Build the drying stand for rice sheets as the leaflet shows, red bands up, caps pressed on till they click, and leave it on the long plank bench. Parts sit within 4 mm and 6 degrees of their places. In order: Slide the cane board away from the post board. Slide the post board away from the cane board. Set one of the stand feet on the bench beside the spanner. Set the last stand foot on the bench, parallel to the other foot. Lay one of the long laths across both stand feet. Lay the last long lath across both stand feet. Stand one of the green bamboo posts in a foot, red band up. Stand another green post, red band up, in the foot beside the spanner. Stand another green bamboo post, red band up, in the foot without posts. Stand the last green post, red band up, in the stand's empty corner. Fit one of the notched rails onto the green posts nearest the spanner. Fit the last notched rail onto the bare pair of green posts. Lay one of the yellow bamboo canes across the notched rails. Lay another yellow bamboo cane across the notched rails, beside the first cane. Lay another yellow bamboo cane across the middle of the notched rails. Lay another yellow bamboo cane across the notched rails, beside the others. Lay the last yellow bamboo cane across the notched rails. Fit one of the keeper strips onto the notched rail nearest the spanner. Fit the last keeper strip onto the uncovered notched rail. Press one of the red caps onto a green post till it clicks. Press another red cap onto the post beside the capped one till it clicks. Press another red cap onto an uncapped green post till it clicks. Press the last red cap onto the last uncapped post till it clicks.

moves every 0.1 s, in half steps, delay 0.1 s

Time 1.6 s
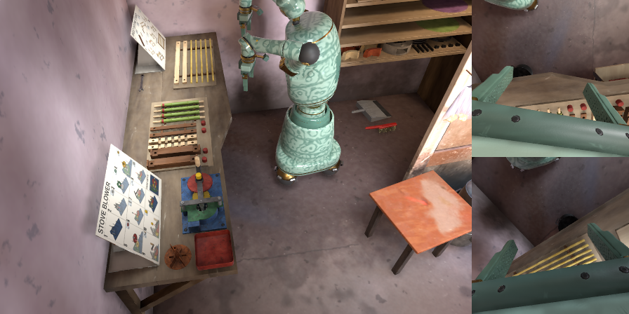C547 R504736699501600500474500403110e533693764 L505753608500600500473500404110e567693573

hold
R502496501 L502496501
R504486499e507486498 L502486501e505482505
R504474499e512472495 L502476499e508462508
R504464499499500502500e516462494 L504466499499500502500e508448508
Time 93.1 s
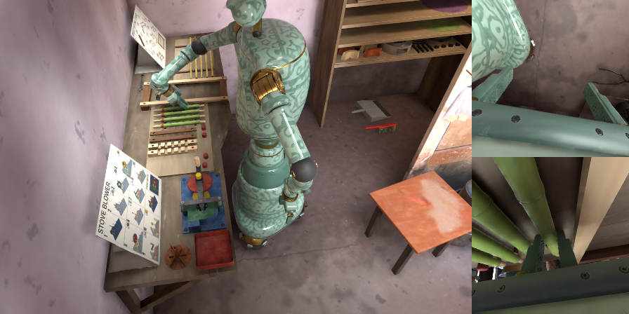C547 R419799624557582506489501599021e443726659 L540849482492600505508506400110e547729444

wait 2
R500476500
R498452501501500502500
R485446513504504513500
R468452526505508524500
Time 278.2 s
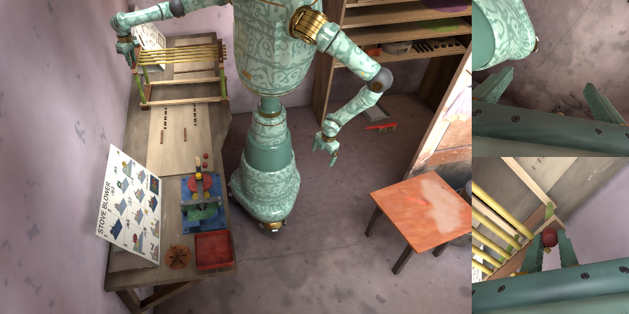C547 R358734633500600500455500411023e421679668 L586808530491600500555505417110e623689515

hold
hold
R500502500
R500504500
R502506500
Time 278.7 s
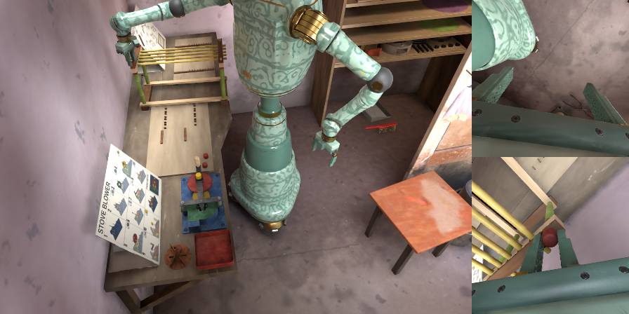C547 R358734633500600500455500411023e421679668 L586808530491600500555505417110e623689515

R502506500
R500504500
hold
hold
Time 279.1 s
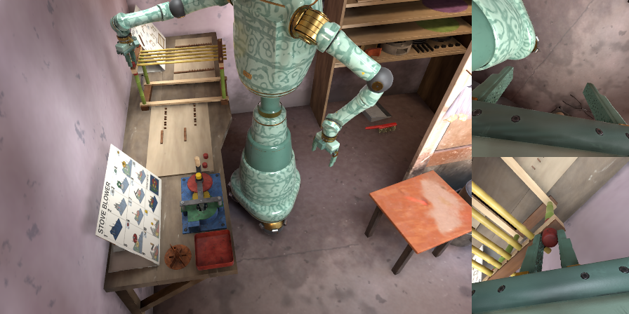C547 R358735633500600500455500411023e421680668 L586808530491600500555505417110e623689515

hold
R502504500500500500515
hold
hold
R500498500
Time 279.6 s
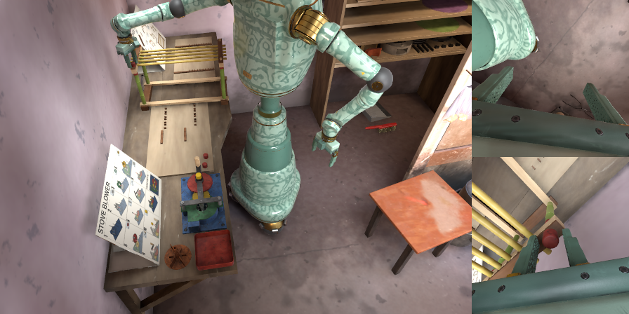C547 R358735633500600500455500411038e421680668 L586808530491600500555505417110e623689515

hold
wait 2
R500478500500498500500
R504458499500496500500
R515464487500488500500
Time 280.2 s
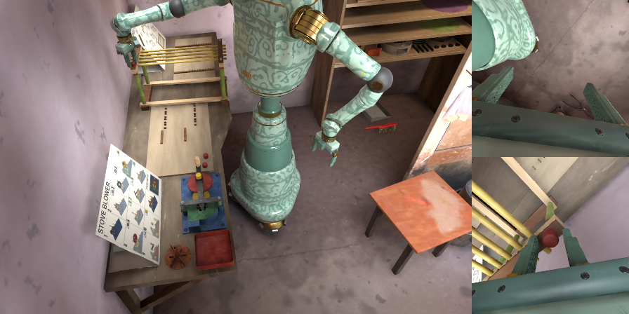C547 R358734633500600500456500410038e421679668 L586808530491600500555505417110e623689515

R531482472499480498500
R552506454499474498500
R567526440499470498500
R571536434497470495500
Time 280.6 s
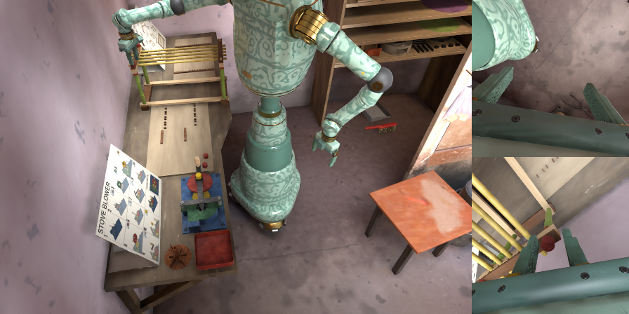C547 R365729626500600499469500405038e422678671 L586808530491600500555505417110e623689515

R573542435497470495500
R572546437499468496500
R572546437499468496500
R570546436499470496500
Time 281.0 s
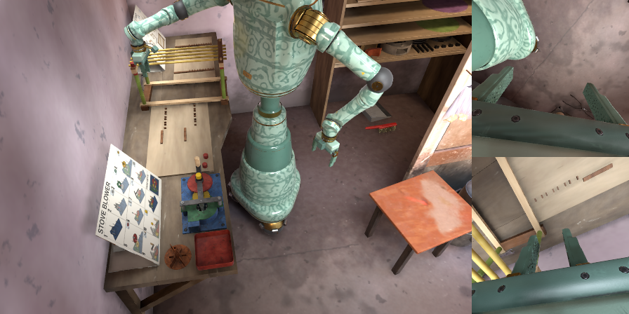C547 R381738612503600499492499400038e424684669 L586808530491600500555505417110e623689515

R570548438499470496500e514544468
R568548438499470498500
R570550438499468498500
R569550440500468498500
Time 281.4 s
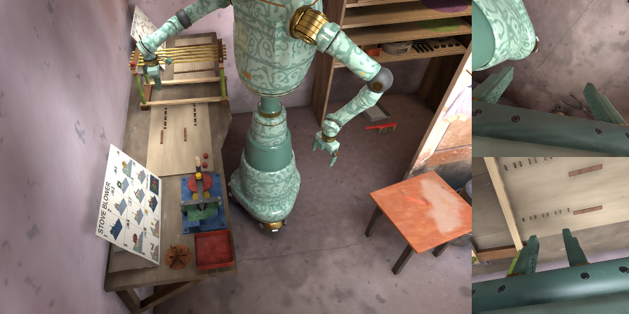C547 R396749598506600499516498401038e426693663 L586808530491600500555505417110e623689515

R569550440500470500500
R569548440498472500500
R571548441500472502500
R573546443500474502500
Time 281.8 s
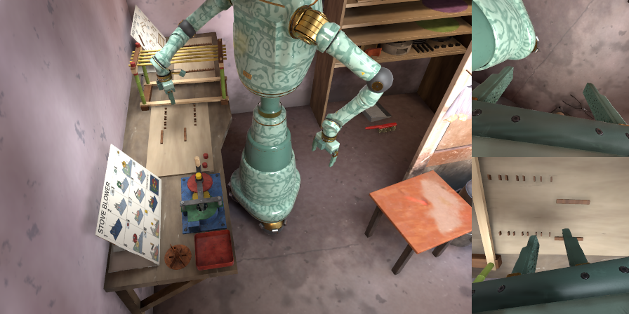C547 R412760585507600501539498408038e430702653 L586808530491600500555505417110e623689515

R572544445499476504500
R574544445499478504500e539538456
R576544446497478505500
R578544446497476505500
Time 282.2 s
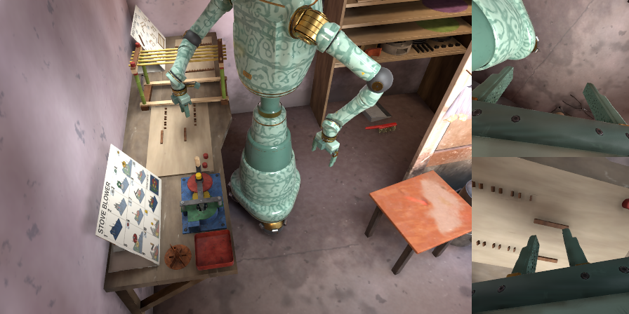C547 R428771572505600502556499417038e437710642 L586808530491600500555505417110e623689515

R576542448499474506500
R573542449499472504500
R569538452497474503500
R556530462498480501500
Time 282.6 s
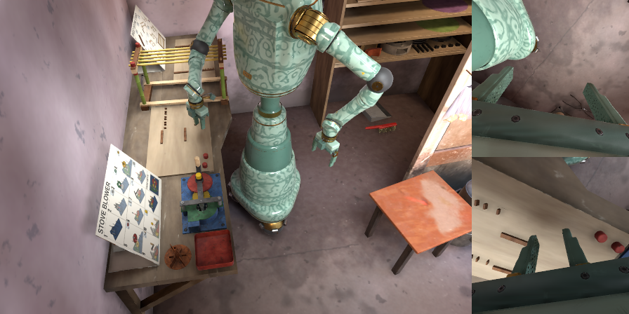C547 R445781560501600501571500430038e446715631 L586808530491600500555505417110e623689515

R539520474498486500500
R520510486498492500500
hold
hold
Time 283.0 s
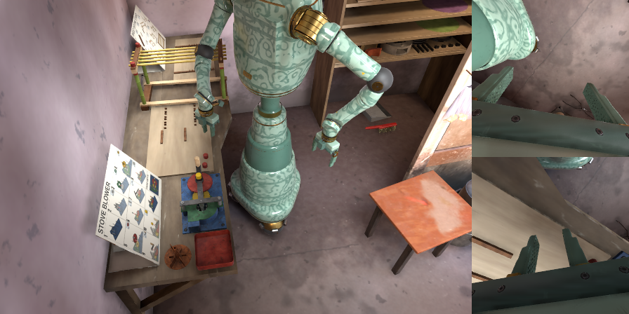C547 R455786554500600500579500439038e451717625 L586808530491600500555505417110e623689515

hold
hold
hold
B501504495
B503510487
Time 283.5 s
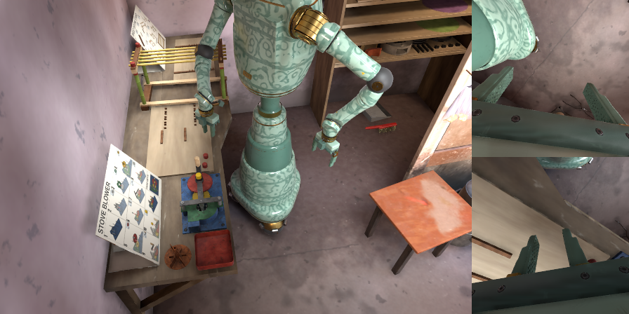C547 R454786554500600500579500439038e451717625 L586808530491600500555505417110e623689515

B504516479
B506523470
B508529462
B509535455
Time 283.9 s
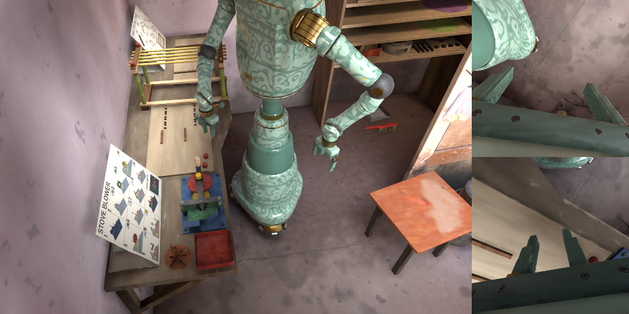C547 R455786552500600500575500434038e456717623 L584808520491600501550505413110e620689503

B511540448
B513543442
B513546438
B514550435
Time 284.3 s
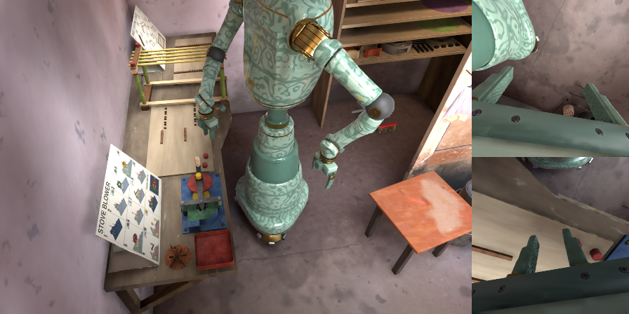C547 R455786548500600500564500423038e467717618 L577808495491600502536505407110e610689473

B515551433
B515552432
B515551433
B515550434
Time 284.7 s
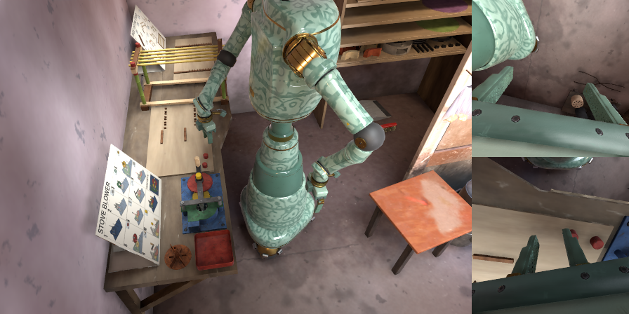C547 R453786542500600500546500411038e480717608 L563808465491600504516505401110e590689437

B514548437
B513545441
B512541446
B510536453
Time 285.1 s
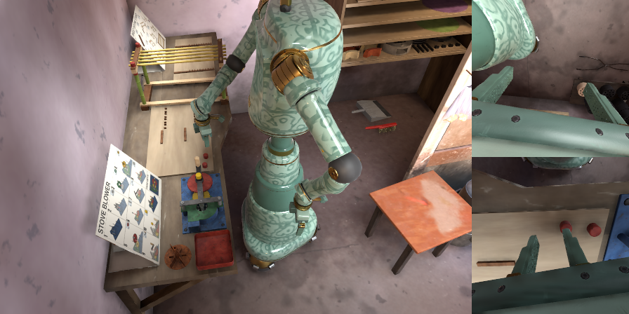C547 R451786537500600500528500404038e490717597 L543808440493600506496505400110e565689407

B508531460
B506525468
B505519476
B503512484
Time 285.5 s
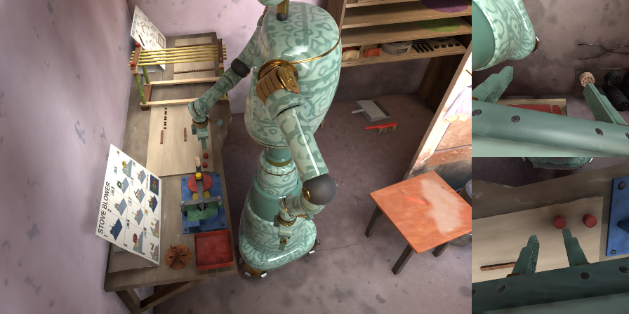C547 R449786534500600500516500401038e495717588 L528808426493600507483505402110e545689390

hold
hold
hold
hold
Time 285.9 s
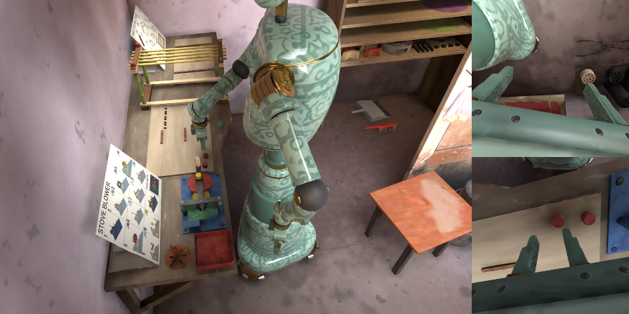C547 R449786533500600500513500401038e496717586 L525808424494600507480505402110e540689387

hold
hold
hold
R504518488500500500506
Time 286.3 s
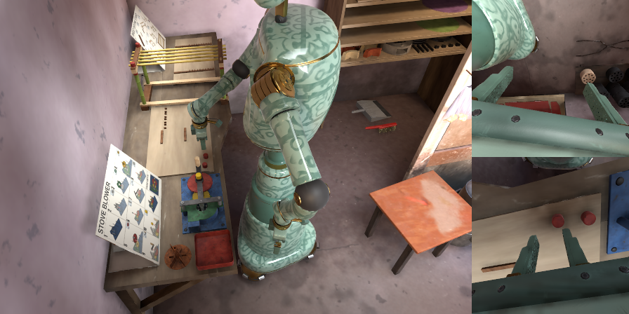C547 R449786533500600500513500401038e496717586 L525808424493600507481505402110e541689387

R507538477
R505546481
R503546489
R502542496
